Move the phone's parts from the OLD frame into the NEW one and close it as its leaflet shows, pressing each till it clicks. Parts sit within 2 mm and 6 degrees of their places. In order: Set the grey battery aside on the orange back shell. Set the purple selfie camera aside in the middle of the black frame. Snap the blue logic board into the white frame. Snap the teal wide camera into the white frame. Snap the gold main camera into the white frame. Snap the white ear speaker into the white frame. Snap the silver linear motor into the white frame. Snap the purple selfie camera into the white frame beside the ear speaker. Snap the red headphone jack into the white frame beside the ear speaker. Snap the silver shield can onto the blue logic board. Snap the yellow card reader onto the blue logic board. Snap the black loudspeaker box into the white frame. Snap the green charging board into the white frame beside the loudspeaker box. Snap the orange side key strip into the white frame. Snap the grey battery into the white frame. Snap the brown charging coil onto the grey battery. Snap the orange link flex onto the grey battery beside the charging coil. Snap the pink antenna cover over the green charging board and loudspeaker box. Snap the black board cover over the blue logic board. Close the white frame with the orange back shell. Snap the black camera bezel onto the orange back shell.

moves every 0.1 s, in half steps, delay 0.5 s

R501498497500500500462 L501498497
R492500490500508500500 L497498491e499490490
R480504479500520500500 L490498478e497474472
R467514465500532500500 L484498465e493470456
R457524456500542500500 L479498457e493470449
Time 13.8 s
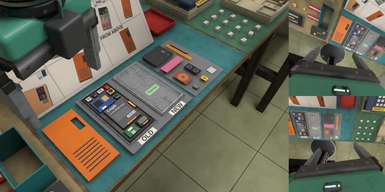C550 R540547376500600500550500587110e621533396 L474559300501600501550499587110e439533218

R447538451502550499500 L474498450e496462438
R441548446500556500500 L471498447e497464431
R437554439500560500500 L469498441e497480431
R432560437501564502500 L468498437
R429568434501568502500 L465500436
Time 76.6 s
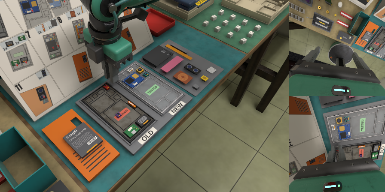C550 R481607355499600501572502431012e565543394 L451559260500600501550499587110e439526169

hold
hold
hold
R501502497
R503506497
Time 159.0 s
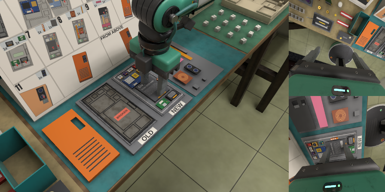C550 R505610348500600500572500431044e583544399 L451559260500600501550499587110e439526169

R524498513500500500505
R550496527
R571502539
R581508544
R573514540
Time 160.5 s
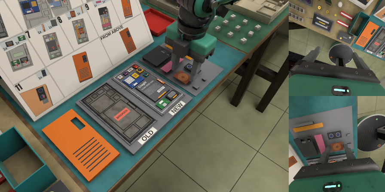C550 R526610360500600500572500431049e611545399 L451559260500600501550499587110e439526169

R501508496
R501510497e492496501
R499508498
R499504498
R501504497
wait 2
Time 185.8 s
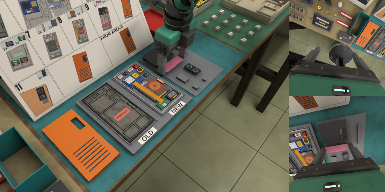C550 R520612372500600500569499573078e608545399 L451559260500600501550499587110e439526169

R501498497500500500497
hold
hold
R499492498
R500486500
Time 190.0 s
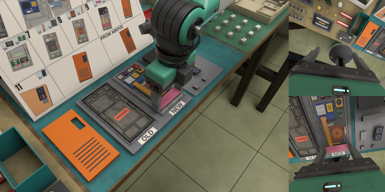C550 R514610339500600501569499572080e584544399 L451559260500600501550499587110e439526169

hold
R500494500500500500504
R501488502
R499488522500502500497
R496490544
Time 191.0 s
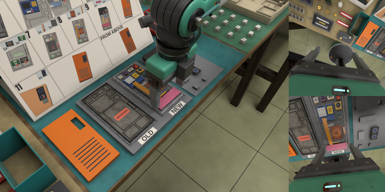C550 R514606341501600501569499572081e585543399 L451559259500600501550499587110e439526169

R491506590501500502500e522498501
R494506574e513500502
R496508556e504504501
R498506530e498504501
R499504509e494502500
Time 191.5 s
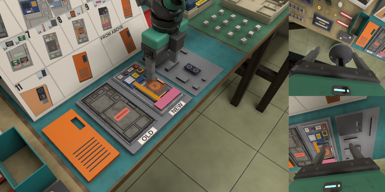C550 R512606364501600500569500572081e597543400 L451559260500600501550499587110e439526169

hold
R501500496
hold
hold
hold
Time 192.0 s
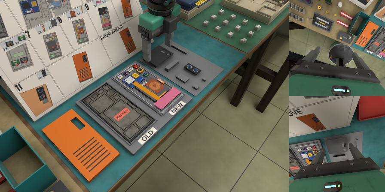C550 R510608382500600500569500572081e601543400 L451559260500600501550499587110e439526169

R501504497
R503508497
R503510497
R501510497
R501508497
R502504499
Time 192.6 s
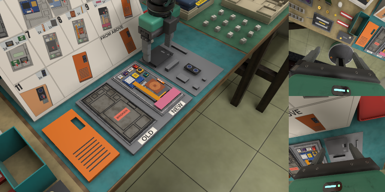C550 R510609382500600500569500572081e601543400 L451559260500600501550499587110e439526169

hold
hold
hold
R499498498500500500497
hold
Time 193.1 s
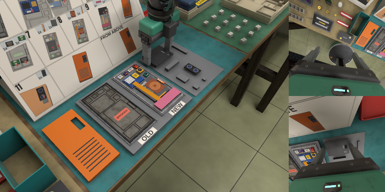C550 R510612381500600500569500572081e601544400 L451559260500600501550499587110e439526169

R501498497500500500497
hold
R501498497500500500497
hold
hold
hold
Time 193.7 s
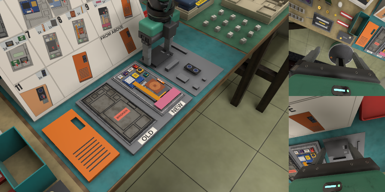C550 R510612381500600500569500572078e600544400 L451559260500600501550499587110e439526169

R502492499
R502486499
R502478499
R498474494
R481478475
R462484450
R446490430e424494494
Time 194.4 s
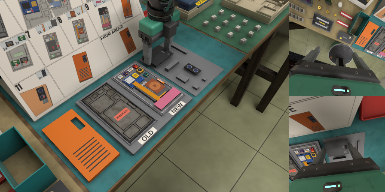C550 R510611381500600500569500572076e601544400 L451559260500600501550499587110e439526169

R439494420e413494494
R442498425e414498489
R456502439
R475504464
R494504487
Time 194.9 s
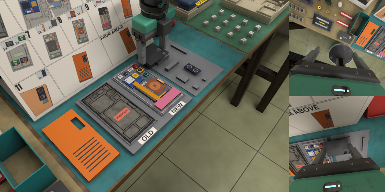C550 R504607374500600500569500572076e596543400 L451559260500600501550499587110e439526169

R502502499
hold
hold
hold
hold
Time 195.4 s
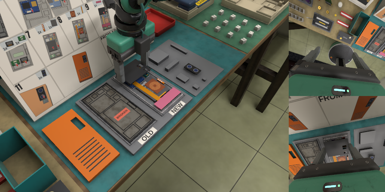C550 R493607359500600500569500572076e577542398 L451559260500600501550499587110e439526169

hold
R502502499
R500506500
R499508498
R501508497
R502510499
R502510499
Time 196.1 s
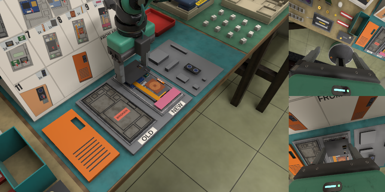C550 R493608360500600500569500572076e577543398 L451559260500600501550499587110e439526169

hold
hold
R501500497
R501498497
hold
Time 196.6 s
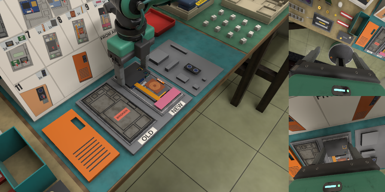C550 R493610360500600500569500572076e577544398 L451559259500600501550499587110e439526169

hold
R502498499500502500514
R502498499500502500504
R502496499500500500497
R501488497
R501482497500500500497
hold
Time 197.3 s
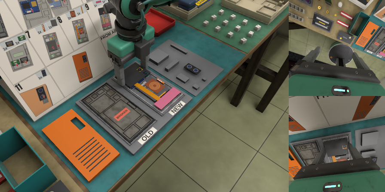C550 R492610360500600500569500572078e577544398 L451559260500600501550499587110e439526169

R502494499500500500497
hold
hold
hold
hold
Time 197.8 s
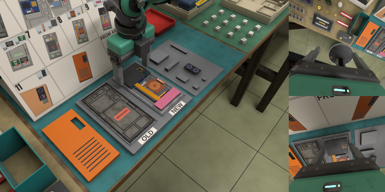C550 R493608359500600500570500572082e577543398 L451559260500600501550499587110e439526169

R502494499500500500507
R499488496
R489486480
R477488459
R466492438
R457496424e425498477
R451500413e413496469
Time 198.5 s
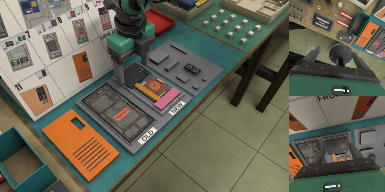C550 R493607360500600500570500572086e577543398 L451559260500600501550499587110e439526169

R447502406
R446504404
R446504404
R450508409
R455510418
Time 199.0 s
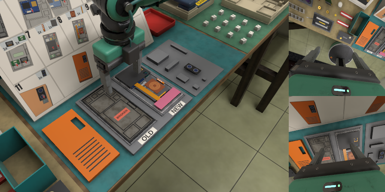C550 R485605348500600500570500572086e565542394 L451559260500600501550499587110e439526169

R465512434
R474512450
R486510473
R497506492
R503502501
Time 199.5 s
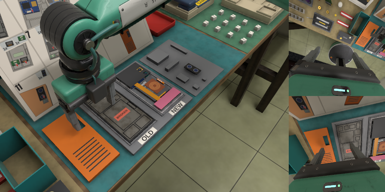C550 R469607320501600500570499572086e537544380 L450559259500600501550499587110e439526169

R503500501
hold
hold
hold
hold
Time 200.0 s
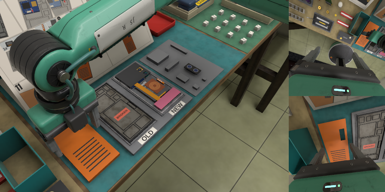C550 R464610312500600500570500572086e532545375 L450559259500600501550499587110e439526169

hold
R503498501
hold
R504498501
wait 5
R499504498
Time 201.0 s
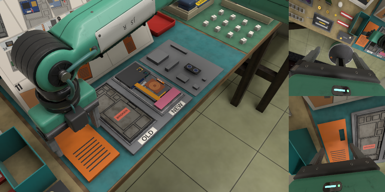C550 R464610312500600500570500572086e532546375 L450559259500600501550499587110e439526169

R499508496501498502500
R501512497
R502512499
R502510499
R502506499
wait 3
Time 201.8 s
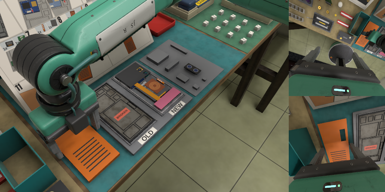C550 R464613311500600500569500572086e532547375 L450559259500600501550499587110e439526169

R502498499500500500496
hold
R502498499500500500496
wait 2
R503498501500500500496
hold
R502498499500500500496
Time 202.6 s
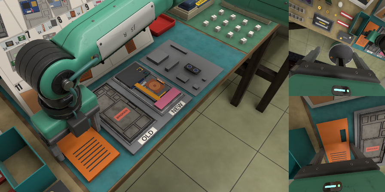C550 R464614311500600500569500572086e531547375 L450559259500600501550499587110e439526169

R502498499500500500505
hold
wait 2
R503492501
R502486499
R502474499
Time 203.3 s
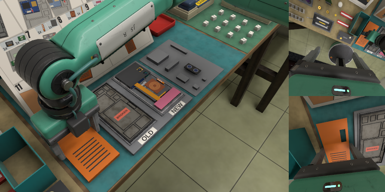C550 R464614311500600500569500572081e531547375 L450559259500600501550499587110e439526169

R505468502
R517474519e515480514
R534486537
R550492555
R561492568
R568492576
R572494579
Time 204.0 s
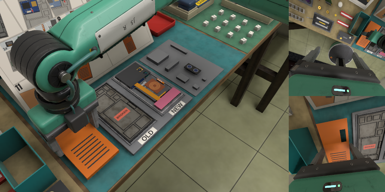C550 R464609311500600500569500572081e532545375 L450559259500600501550499587110e439526169

R568496576
R565496571
R554498560
R541500545
R523504524e526498508
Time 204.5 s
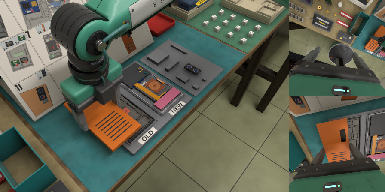C550 R477607326499600500569500572081e548543387 L451559259500600501550499587110e439526169

R508504506e507494502
Re498500501
R499500498
hold
R502498499501500502500
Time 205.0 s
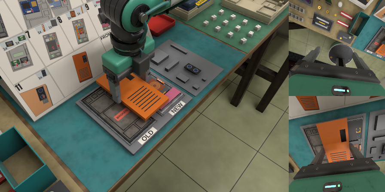C550 R493607344500600500569500572081e570543396 L451559260500600501550499587110e439526169

hold
hold
hold
hold
hold
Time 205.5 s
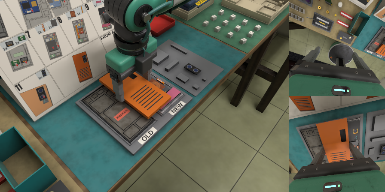C550 R493608345500600500569500572081e571543396 L451559260500600501550499587110e439526169

R499498498
hold
hold
hold
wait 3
R510498505
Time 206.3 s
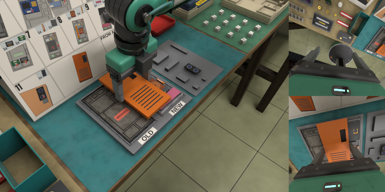C550 R493607345499600500569500572081e571543396 L451559260500600501550499587110e439526169

R521498512
R530500519
R532500521
R530500519
R524498515
R513500508
R505502502
R502504499
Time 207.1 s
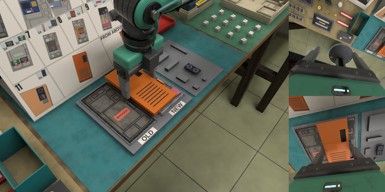C550 R498608348499600500569500572081e575543397 L451559260500600501550499587110e439526169

R502504499
R502504499
R502504499
R501504497
hold
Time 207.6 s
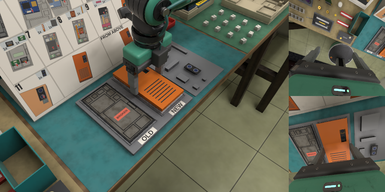C550 R502608351499600500569500572081e581543398 L451559260500600501550499587110e439526169

hold
hold
R502506499
R502512499
hold
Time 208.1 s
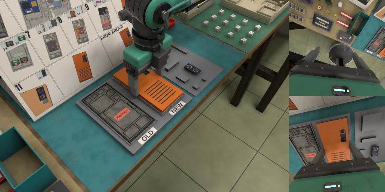C550 R502610351499600500569500572081e581544398 L451559260500600501550499587110e439526169

hold
R501504497
R501500497
R501498497
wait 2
R501498497500500500514
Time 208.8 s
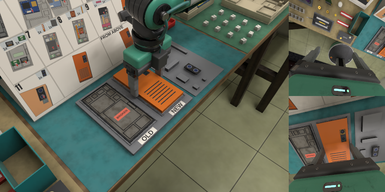C550 R502610351499600501569500572081e581544398 L451559259500600501550499587110e439526169

R501498497500500500504
R502494499
R502484499
R502480499
hold
hold
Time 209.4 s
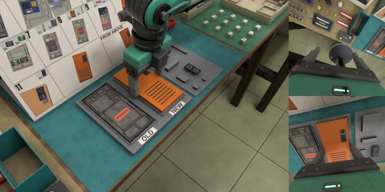C550 R502610351500600501569500572095e581544398 L451559260500600501550499587110e439526169

hold
R500496500500500500460
R504492501500500500460
R525488511500500500460e525490504 Le499502504
R548490524500500500478e553492507
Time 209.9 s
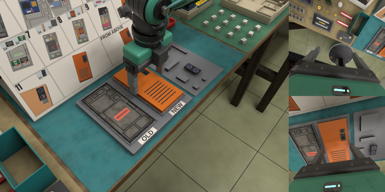C550 R502607351499600501569500572085e581543398 L451559259500600501550499587110e439526169

R572492537e585496507
R587498544
R594504546
R590506545
R577512539
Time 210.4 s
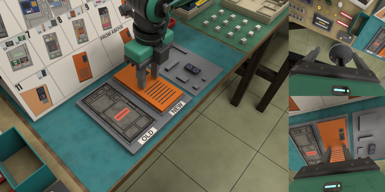C550 R505606353500600501569500572027e588542399 L450559259500600501550499587110e439526169

R561512530
R535510515
R512506504
hold
R499500498
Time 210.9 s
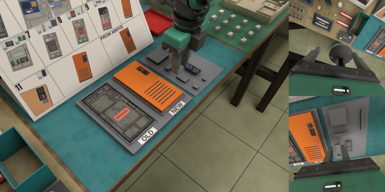C550 R526607363499600500569500572027e612543399 L451559260500600501550499587110e439526169

hold
hold
hold
R500504500499502498500
R498508501
